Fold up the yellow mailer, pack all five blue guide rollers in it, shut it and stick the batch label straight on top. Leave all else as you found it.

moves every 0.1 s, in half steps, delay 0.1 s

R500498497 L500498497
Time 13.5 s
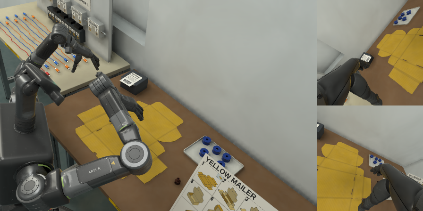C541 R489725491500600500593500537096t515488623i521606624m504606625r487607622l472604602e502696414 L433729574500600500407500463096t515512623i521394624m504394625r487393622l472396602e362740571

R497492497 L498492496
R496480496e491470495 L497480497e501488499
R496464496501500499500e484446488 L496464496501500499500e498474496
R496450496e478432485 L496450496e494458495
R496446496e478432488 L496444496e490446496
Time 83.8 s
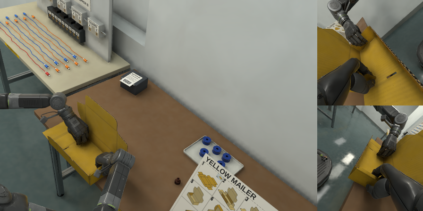C541 R470781460498600503434496575003t515541622i520559624m504561623r487563621l472564609e474736368 L436784504512599507423505564000t516461623i520450625m505451624r488454620l473452609e338734506

R494530503
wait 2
R494520503
R494514503
R494510503
R494504503
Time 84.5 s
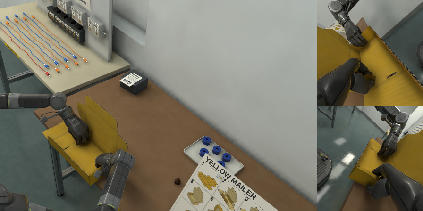C541 R470782460498600503434497575004t514541622i520559624m504561623r487563621l472564609e474737368 L436784504512599507423505564000t517462623i520450625m505451624r488454620l473452609e338734506

hold
hold
Rt504523489i500489496m500497499l500499500
Rt501508497i500496499m500499500r500499500
Rt500499500i500501500m500501500r500501500l500501500
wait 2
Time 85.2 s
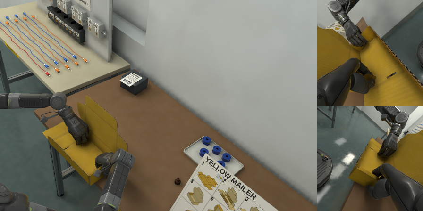C541 R470782460498600502435497576006t514539623i521559624m504562623r487563621l472564609e474736368 L436784504512599507423505564000t517461623i520450625m505451624r488454620l473452609e338734506

hold
R500502500
R501498501t501504499r500499500
R501494501t501505499
R501488501t502506499
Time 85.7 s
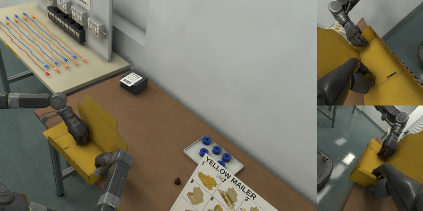C541 R469782460498600502435497576010t513537623i521561624m504563623r487564621l472565609e474737368 L436784504512599507423505564000t517461623i520450625m505451624r488454620l473452609e338734506

R500480500t502507498i500498500
R500478500
R501480501t501507497
R500486503t501508497i500498499
Rt501508497
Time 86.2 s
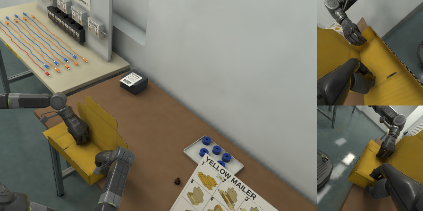C541 R470778460498600502435497576009t514538623i521561625m504563623r487564621l472565609e474735368 L436784504512599507423505564000t517461623i520450625m505451624r488454620l473452609e338734506

Rt501508497
Rt501509497
Rt501499501i500502501m500501502r500501501l500497500
R502498504t501496501i500503501m500499502l500495500
R502498507m500498501
Rt501506499i500498500m500499500r500499500l501500500
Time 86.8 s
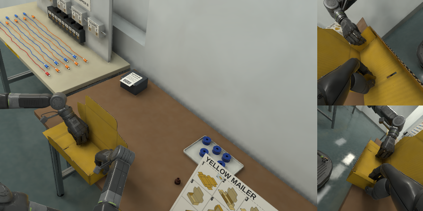C541 R469777461497600502435497576014t515534624i521563625m504564625r487565622l472563609e475735368 L436784504512599507423505564000t517461623i520450625m505451624r488454620l473452609e338734506

Rt502522492i500490497m500497498r500497499l500499500
Rt504535484i499483494m500494497r501495498
Rt504536481i499483493m500492496r501495498
Rt503532483m500493497l500497499
Rl500496499
Rt504531484
hold
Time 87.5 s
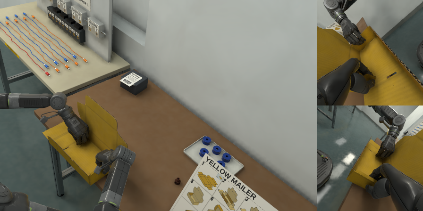C541 R470778460498600501434498575004t515540623i520558624m504560623r488562621l472562609e475735369 L436784504512599507423505564000t517462623i520450625m505451624r488454620l474452609e338734506

R499498504
R499502504
R499508504
R499514504
R499520504
R499526504
R499530504
R497534503
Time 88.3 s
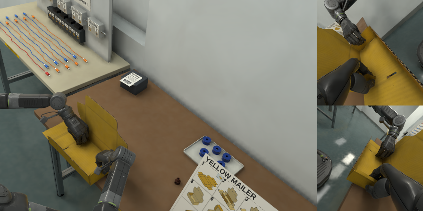C541 R470778460498600503434497575003t516540623i520557624m504559623r488561620l473562609e474735369 L436784504512599507423505564000t517461623i520449625m505451624r488454620l473452609e338734506

R497536503
R497536503
hold
hold
hold
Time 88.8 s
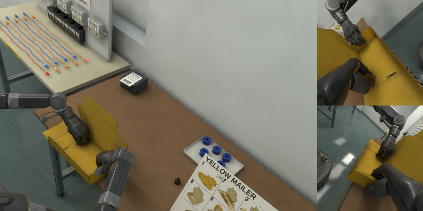C541 R470780461498600503434496575003t515540623i520557623m504559623r488561620l473562609e474736369 L436784504512599507423505564000t517461623i520450625m505451624r488454620l473452609e338734506

R497532503
R497536503
R496536502
R496532502
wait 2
R496532502
R496536502
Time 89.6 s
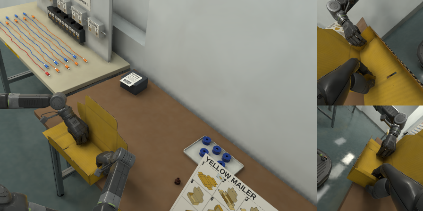C541 R470781461498600503434496575003t515540623i520557623m504559623r488561620l473562609e474736369 L436784504512599507423505564000t517461623i520450625m505451624r488454620l473452609e338734506

R496536502
R496532502
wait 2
R494522500
R494516500
R496510502
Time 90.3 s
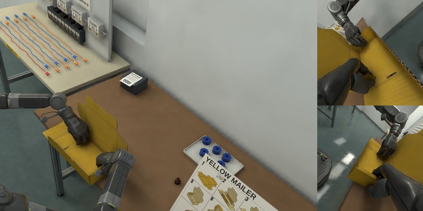C541 R470782461498600503434497575003t515540623i520557623m504559623r488561620l473562609e473737369 L436784504512599507423505564000t517462623i520450625m505451624r488454620l473452609e338734506

R496506502499500501500
R496504502
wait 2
Rt504525489i500489496m500496499l500498500
Rt501509497i500496499m500499500r500499500l500499500
Rt500499500i500501500m500501500r500501500l500501500
R496506502t500499500r500502500
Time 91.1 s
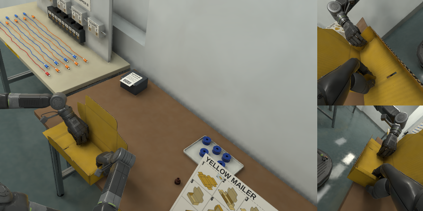C541 R470782461498600502434497575005t514539623i520558624m504560623r488561620l473562609e474736369 L436784504512599507423505564000t517461623i520450625m505451624r488454620l473452609e338734506

Ri500502500m500502500l500502500
Rr500501500
Rt501502499r500498500
Rr500497500
Rt501503499
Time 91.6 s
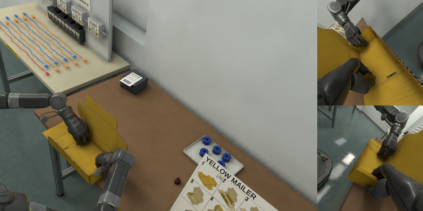C541 R470782461498600502434497575011t514535624i520560624m504562624r488562621l473564609e473737369 L436784504512599507423505564000t517461623i520450625m505451624r488454620l473452609e338734506

Rt501504499
Rm500499500r500498499
R500498500m500498500r500497499
R500492500t502505499m500497500
R500486500t502505498
R501482501t502506498i500498500m500497499
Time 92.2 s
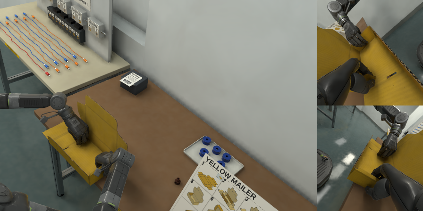C541 R469781461498600502434497575010t514535624i520560624m504560624r488561621l473564609e473737369 L436784504512599507423505564000t517462623i520450625m505451624r488454620l473452609e338734506

R501480501i500497500
R501480501t501506498r501497499
Rm500497499
Rt501507498i500498499
hold
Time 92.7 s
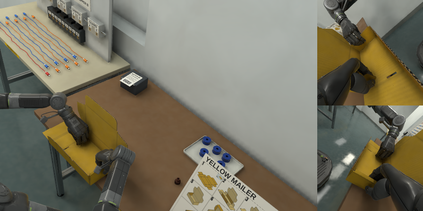C541 R470778461498600502434497575007t515536623i520558624m504559623r489560620l473564609e474735369 L436784504512599507423505564000t517461623i520450625m505451624r488454620l473452609e338734506

Ri500498499
Rt500507498m501498499r499499500
R499498499t501511497i501499500m501500501r499501501l500495500
Rt503523490i500492497m500497499r499500500
R497498497t505533483i500486494m500493497r500497499
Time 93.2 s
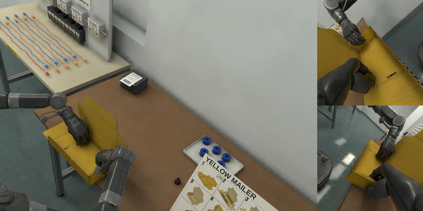C541 R470778461498600502434497575006t515537623i520557624m505559624r488560621l473562609e474735369 L436784504512599507423505564000t517462623i520450625m505451624r488454620l474452609e338734506

Rm500492496r500496499
Rt505531484i500485494m500492497l500497499
Rr501496499
Rr501495498
R499498501500502500500
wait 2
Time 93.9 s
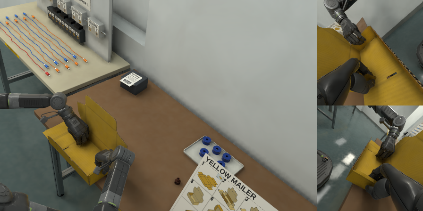C541 R469778460498600502434497575003t515538623i522556624m504558624r488559621l472560609e474735368 L436784504512599507423505564000t517462623i520450625m505451624r488454620l474452609e338734506

R501502501
R501508501
R500514500e501500499
R500520500
R500524500
R500530500
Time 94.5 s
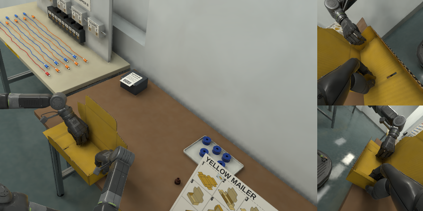C541 R469778460498600503434496575003t515538623i522556624m504557624r488559620l473560609e475735368 L436784504512599507423505564000t517461623i520450625m505451624r488454620l474452609e338734506

R500534500t504532483i498487494r500498500
R500536500
R500536500
hold
hold
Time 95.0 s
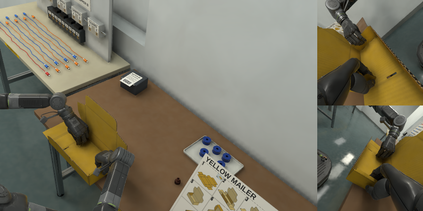C541 R469779460498600504434496575003t515538623i520555623m504557623r488559621l473560609e474735368 L436784504512599507423505564000t516461623i520450625m505451624r488454620l473452609e339735506

R500534500
R500538500
R500538500
hold
R499532499
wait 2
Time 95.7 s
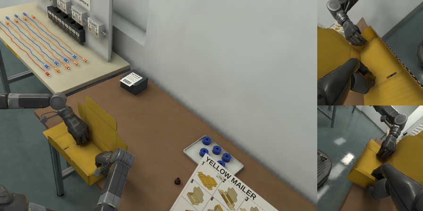C541 R470781461498600504434496575003t515538623i520555623m504557623r488559621l473560609e474736368 L436784504512599507423505564000t516461623i520450625m505451624r488454620l473452609e339735506

R499534499
R499538499
R499538499
R497534500
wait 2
L496518496
L497512497
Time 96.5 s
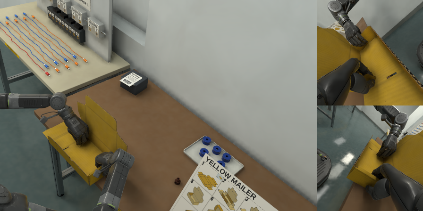C541 R470782461498600504434496575003t514538623i520555623m504557623r488559621l473560609e474736368 L436784504512599507423505564000t516461623i520449625m505451624r488454620l473452609e338735506

R499530499 L500506497499500501500
L501500499500500500500
L503500500
L503500500
hold
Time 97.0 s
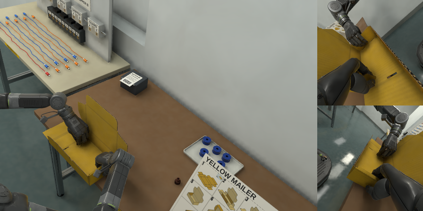C541 R470782461498600504434496575003t514538623i520555623m504557623r488559621l473560609e474736368 L436784504512599508423504564000t517461623i520449626m505451624r488453620l473452609e338734506

hold
L503500500t501483493i500511495m500503498r500501500
L504500501499500499500t500499500i500501500m500501500r500501500
Lt500501500i500499500m500499500r500499500l500499500
L501500501t500502500i499499500m500498500r500498500l500498500
L501498501t500501499i500496500m500498499r500497500l500497500
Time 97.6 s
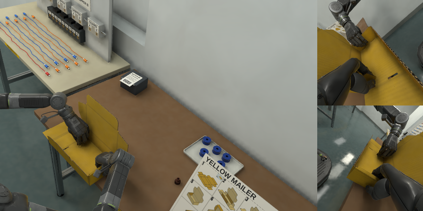C541 R470782461498600504434496575003t514538623i520555623m504557623r488559621l473560609e474736368 L437784503513599507423505564000t517463623i520447626m505450624r488453621l473452609e339735506

L501490501t500501499i500495500m500497500r500496500l500496500
L500450497500494497500t499507500i500485499m500489501r500486501l498489501
L500410492497486494500t499515501i501478497m500487501r500481501l499482501
L500402476494478492500t499518501i501484498m500483501r500479501l499481501
L505424456491468489500t499512501i501488500m499486501l500487500
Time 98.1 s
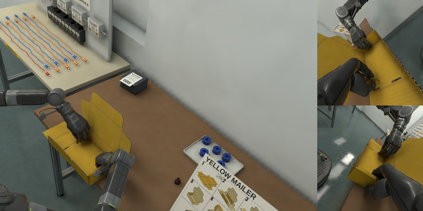C541 R470782461498600504434496575003t514538623i520555623m504557623r488559621l473560609e474736368 L436774502514599507421507560018t516472624i520437625m505440624r488439621l472439610e336732508

L508456429488458486500t500504500r500493500l500491499
L511476410486450482500t500499500r500497500
L512488400483444480500t500497500m500499500
L517490397482442478500
L524496398483444480500
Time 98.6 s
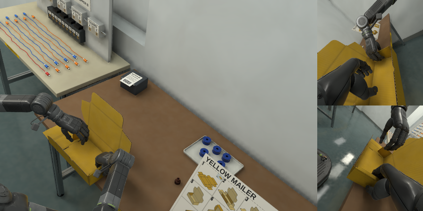C541 R470782461498600504434496575003t514538623i520555623m504557623r488559621l473560609e474736368 L439762483526597505406524525041t515482624i521426625m504426625r488425622l472424609e330739503

L536504398486446479500
L544512394486446479500
L547516397486448482500
L543524428492466490500
L538530461498484496500
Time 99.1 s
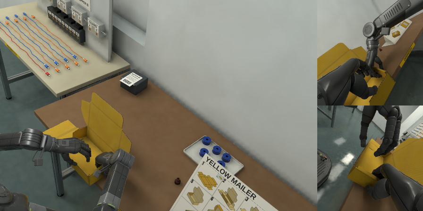C541 R470782461498600504434496575003t514538623i520556623m504557623r488559621l473560609e474736368 L449762456541591508413541475040t515480624i521425625m504426625r488425622l472423609e340763468

L523524489
L508512500
hold
hold
hold
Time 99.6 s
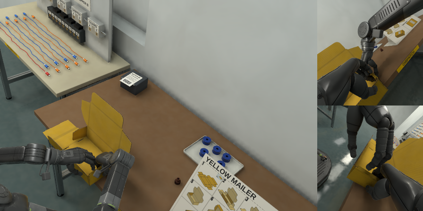C541 R470782461498600504434496575003t514538623i520556623m503557623r488559621l472560609e474736368 L454766451542590511415543468040t515480624i521425625m504426625r488425622l472423609e344765459

hold
L500502506
L499502507
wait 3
L499508504497502500500
L496516504
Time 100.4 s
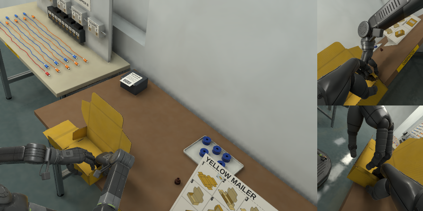C541 R470782461498600504434496575003t514538623i520556623m503557623r488559621l472560609e474736368 L454766451542590511415543468040t515480624i521425625m504426625r488425622l472423609e343765459

L496518504500502500500
L500516503
L502514504
L502514504
L502516504
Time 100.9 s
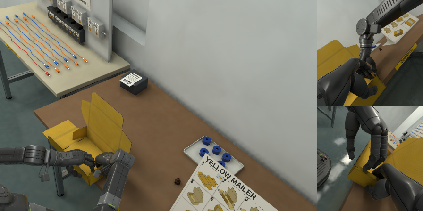C541 R470782461498600504434496575003t514538623i520556623m503557623r488559621l472560609e474736368 L453770451542590510415543470040t515480624i521425625m504426625r488425622l472423609e341765459

L502516504i501501500
L502516504
hold
Li500502501
hold
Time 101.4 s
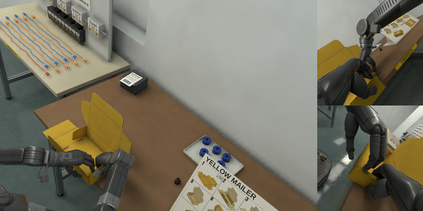C541 R470782461498600504434496575003t514538623i520556623m503557624r488559621l472560609e474736369 L453770451544589510416545470040t515480624i521424625m504426625r488425622l472423609e340765459

Li500503501
L503520506
L503524506
L503528506
L503530506
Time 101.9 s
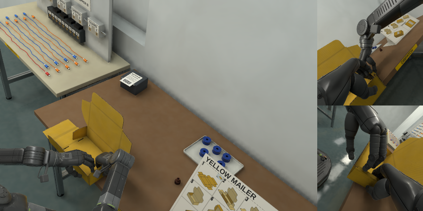C541 R470782461498600504434496575003t514538623i520556623m503557624r488559621l472560609e474736369 L453770451545589510416545470040t515480624i521425626m504426625r488425622l472423609e340765459

hold
Li501503500
hold
hold
R497524500t504525489i500490497m501495499
